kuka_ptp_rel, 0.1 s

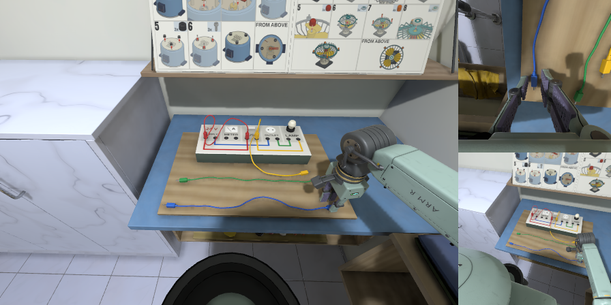R joints 107 104 -87 124 -84 86 -79, 513 -301 852, 1 -12 -99, 99 11 0, 24. Torso joints 616. Base. Camera 237 2 1347, 70 2 -72, 2 -100 0

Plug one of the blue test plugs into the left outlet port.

PTP_REL {A1 -0.05, A2 -0.31, A3 -0.67, A4 0.12, A5 -0.64, A6 -0.37, A7 0.13}
